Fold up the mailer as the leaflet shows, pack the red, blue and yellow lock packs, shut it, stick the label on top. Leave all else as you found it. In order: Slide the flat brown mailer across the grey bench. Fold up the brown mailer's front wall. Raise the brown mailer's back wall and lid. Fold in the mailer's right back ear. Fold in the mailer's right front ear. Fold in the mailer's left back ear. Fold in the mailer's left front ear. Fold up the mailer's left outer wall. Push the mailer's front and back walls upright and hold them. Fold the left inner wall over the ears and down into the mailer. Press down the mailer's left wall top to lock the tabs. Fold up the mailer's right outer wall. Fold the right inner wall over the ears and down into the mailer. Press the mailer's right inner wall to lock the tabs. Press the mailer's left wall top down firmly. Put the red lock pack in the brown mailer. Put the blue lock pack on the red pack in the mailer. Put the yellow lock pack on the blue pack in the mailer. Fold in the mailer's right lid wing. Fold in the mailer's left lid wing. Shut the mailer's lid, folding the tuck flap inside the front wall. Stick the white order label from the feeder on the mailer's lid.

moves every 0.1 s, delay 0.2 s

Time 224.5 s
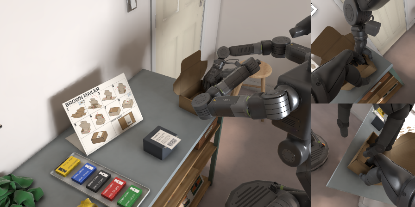C537 R581755626503600504439505421003t514539622i518557624m505557623r488557620l472556609e667693640 L593735610491599510567514427052t515487624i521420625m504420625r487419621l472417609e556719542

hold
L497510503500497500500
Rt506523490i502488495m500491495r499499500l501500500 L494519506500495500500
Rt506518493i502490497m500492496r499500500 L495520506
Rt505515495i501492498m500493497 L497513502500498500500
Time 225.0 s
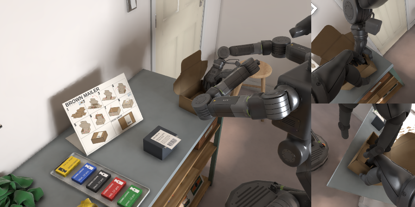C537 R581755627504600504439505421004t514539623i520558624m504557623r488557620l473556609e667693640 L592739612490599510570514430051t515487624i521420625m504422625r487419621l472417609e557721542

Rt503512496i500493498m500494497 L499510500
Rt503511496r500501501 L498509499m500495501
Rt503510497m500495497 L498509499m499495501
Rt502509498i500494498 L498510499m499494501e497501496
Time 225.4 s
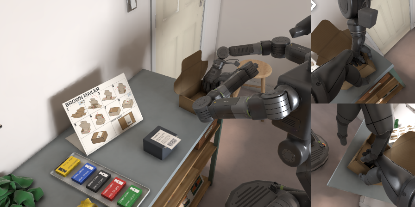C537 R581756627505600504439506421005t515538623i521558625m504557623r487558620l473556609e666693640 L592742612489599511570516430051t515487624i521420625m504423625r487419621l472417609e557723541

Ri500495498m500496498r500499500
Rt502509497 L497508499
Rm500497498 Lm500495500
Rt502510497i499493498m500495498
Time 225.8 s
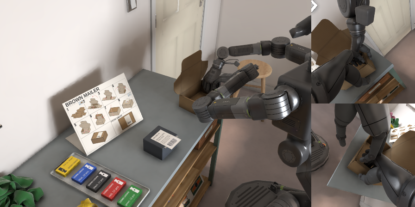C537 R581756627505600504438506422005t515537624i521558625m504557623r487558621l473556609e666693640 L592743612488599513570517431052t515487624i521419625m504420625r487419621l472417609e556722541

hold
Rt501509497i499494498 Lm499495501
Rt501504499i500497499m500498499 Li500501501
Rt500500499i501500500m500501500 L497508500
Rt500499500i501501500r500501500l500501500 L497509499
Rt500499500i500502500m500502500r500502500l500502500 L497511499
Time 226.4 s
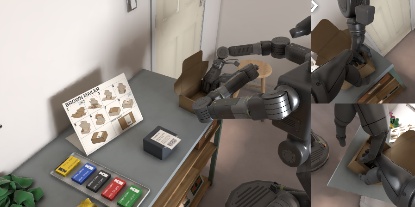C537 R581756627505600503438506422006t515537624i521558625m504557623r487558621l473556609e666693640 L592743612488598513570518430053t515487624i521419625m504419626r487419621l472417609e556722540

Rt500498500i500502500m500502500r500503500l500503500
Rt500498500i500503500m500503500r500503500l500503500 L496512499m499496499
Rt500497500i500502500m500501500r500504500l500503500
Rt500497500i500502500m500501501l499507500 L497511499
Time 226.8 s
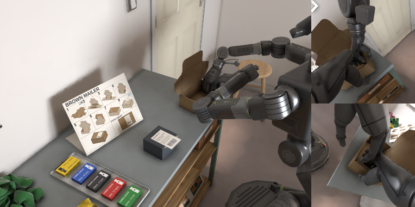C537 R581756627506600504438506422011t515534624i521561625m504560623r487560621l473559609e666693640 L592743612488598514570518431052t515487624i521420626m504420626r487419621l472417609e556723540

Rt500497500m500502501 L497508499
Rr500501501 L497505500
Rt500498501m500502501 L497501500
Ri500501500 L498497501
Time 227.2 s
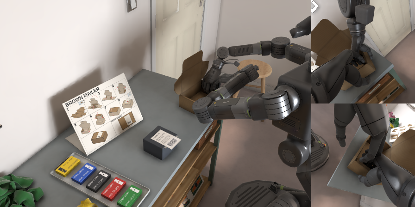C537 R581756627506600504438506422016t515531624i521563625m504563624r487564621l472566609e666693640 L592743612488598513570518430052t515487624i521420626m504420625r487419621l472417609e556723540

L498487501m499495501
L499474500
L499473500i500500499
L499482500
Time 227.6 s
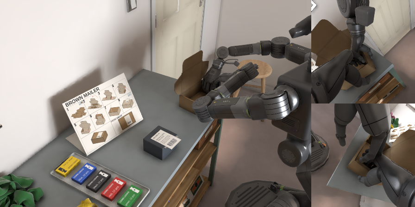C537 R581755627505600503438505421019t514530625i521564625m504564625r487564622l472566609e666693640 L592739612489599510570515430051t515487624i521420626m504421625r487419621l472417609e557721542

Lm500494500
hold
hold
L485499486500503500500
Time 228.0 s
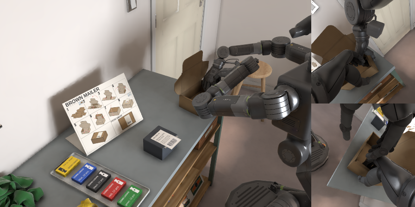C537 R581755627504600503439505421019t514530625i521564625m504564625r487564622l472566609e667693640 L591735612490599510570514430052t515487624i521420625m503420625r487419621l472417609e557719544

L469499472500507500500m501495500e471497456
L457499461500509500500e463494437
L457498460500509500500m500502500e467492433
L458499461500509500500m500504500e472491428
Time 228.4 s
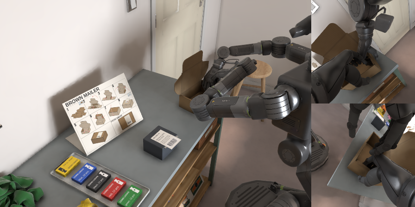C537 R581755626504600504439505421019t514530625i521564625m504564625r487564622l472566609e667693640 L582735604491599511565514426054t515487624i521420625m504415625r487419621l472417609e548718530

L460499463500509500500m500504500
R501499500 L460498464500509500500
L460500464500509500500
L465507468500508500500
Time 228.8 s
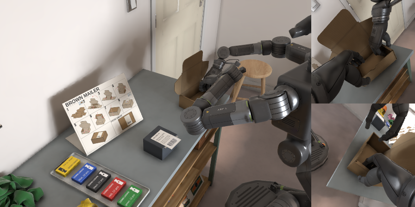C537 R581755626503600504439505421019t514530625i521564625m504564625r487564622l472566609e667693640 L567735591492599512557514419053t515487624i521420625m504419625r487419621l472417609e539714502

L473514475500506500500
L485518485
L495517494
L500514500
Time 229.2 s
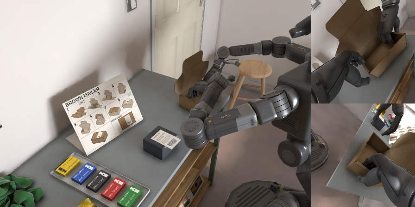C537 R581755626503600504439505421019t514530625i521564625m504564625r487564622l472566609e667693640 L554739579493599512548514414052t515487624i521420625m504419625r487419621l472417609e539708480

L501510501500500500500
L502508500
L501511499i500499501
L501511499i500499501
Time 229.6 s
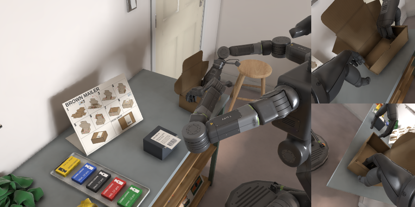C537 R581755626503600504439505421019t514530625i521564625m504564625r487564622l472566609e667693640 L554743579493599514548516414052t515487624i521420624m504419625r487419621l472417609e540709479

hold
L501505499i501498501
L501497499
L500483500i501499501
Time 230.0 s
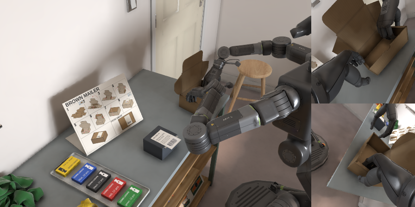C537 R581755626503600504439505421019t514530625i521564625m504564625r487564622l472566609e667693640 L554743579492599515548517414053t515487624i520420625m504419625r487419621l472417609e540709478

L501471500e494488508
Re500496500 L502474500
Li500501500
hold
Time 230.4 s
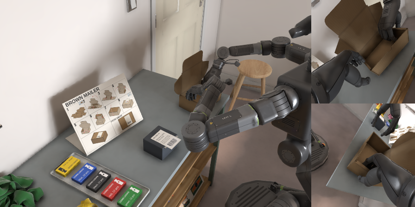C537 R581755626504600504439505421019t514530625i521564625m504564625r487564622l472566609e667693640 L554735579493599513548514414053t515487624i521419626m504419625r487419621l472417609e538706480

hold
hold
Rt501495500i500505500m500505500r500506500l500506500 L487498483499498500500t500504500i500496500m500496500r500496500l501498500
R501495500t501489500i500511500m500511500r500510500l500511500 L474497465498496501500
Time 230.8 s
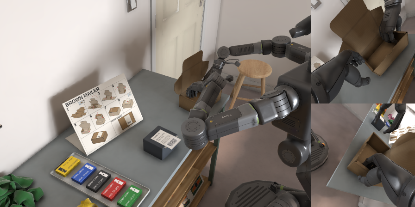C537 R581755626503600504439505421019t514530625i521564625m504564625r487564622l472566609e667692640 L554735579493599512548514414053t515487624i521420626m504419625r487419621l472417609e538706480

R501477499t500485500i500515500m500516500r500511500l500515500 L464495453498494501500l500498500
R502457499t500484500i500516500m500516500r500512500l501513500 L465496452498495501500l500498500
R505446503500502501500r500512500e509471505 L465496453498495501500
R510448506499505502500e516472507 L465496454498494501500l500499500
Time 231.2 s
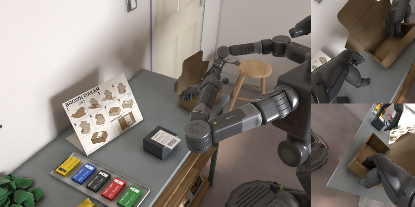C537 R581750626503600504439505421044t515518625i522577625m503577625r487575622l472580609e668688641 L543734566492599510553513416060t515491624i521416626m504415625r487416621l473414609e543694461

R518462512498511503500l500502500e530481512 L465496455498494501500
R526479516497515504500l499502500e541490514 L464496454497494501500
R531492519496518505500e548498515 L465496454497494501500
R531496520496519506500e550498511 L464495454498494501500
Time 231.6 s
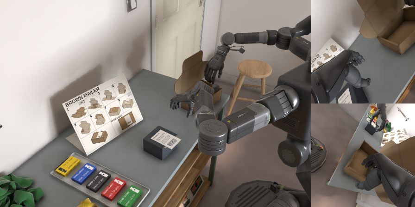C537 R585733629501600503432502427060t515509625i522585625m503584625r487585622l473586609e678680645 L529733548490599506559511420060t515491624i521416626m504415625r487415621l473413609e553677445

R531499519496519506500 L464497453498494501500e526473481
R530498519496519506500 L463496453498494502500e523477485
R531500519496518505500 L464497453498494501500e519482490
R531498520496518505500 L464496454497494501500e516483492
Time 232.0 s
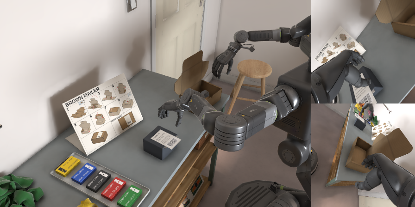C537 R598732637492600498414492449060t515509625i522585625m503584625r487585622l472587609e698680649 L513732528488599502565509425060t515491624i521416626m504415625r487415621l473413609e563666438

R531498520496518505500 L464496453497494501500e513487494
R529499518497517505500 L465496454497495502500
R520499512498512503500 L464496453498494501500
L464496454498494501500
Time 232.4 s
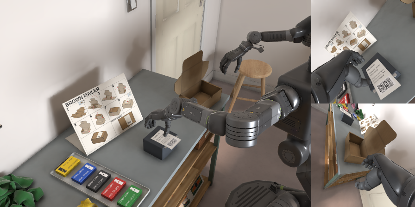C537 R607731644485599496406485469060t515509625i522585625m503584625r487585622l472587609e715680648 L501731512488599498570508429060t515491624i521416626m504415625r487415621l473413609e568660435

L464496455498494501500
L463497454497494502500
L464497454497494501500
L465496455497495501500
